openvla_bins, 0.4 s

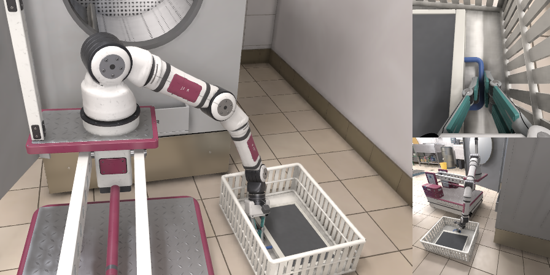R 194 377 1584, 4 100 7, -95 6 -32, 10. Camera 1182, 5 -85 -53

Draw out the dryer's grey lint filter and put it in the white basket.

127 129 128 129 128 128 53
